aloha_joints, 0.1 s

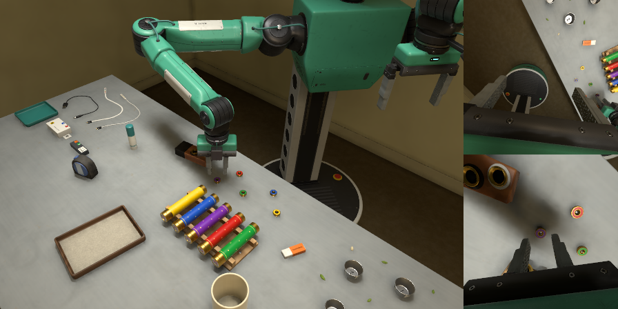R joints 44 94 -58 124 -96 78 -141, 391 -481 51, 0 -1 -100, 12 99 -1, 36. L joints 122 0 -97 63 -58 98 -117, 596 -90 392, 0 0 -100, 0 -100 0, 110. Torso joints 571. Camera 1181 -557 793, -75 11 -65, 14 99 1
[2.125, 0.000, -1.700, 1.098, -1.020, 1.713, -2.039, 1.00, 0.773, 1.636, -1.011, 2.168, -1.678, 1.353, -2.459, 0.33, 0.571]

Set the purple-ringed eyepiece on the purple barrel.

[2.125, 0.001, -1.700, 1.098, -1.020, 1.713, -2.039, 1.00, 0.745, 1.624, -1.035, 2.160, -1.714, 1.311, -2.450, 0.33, 0.571]
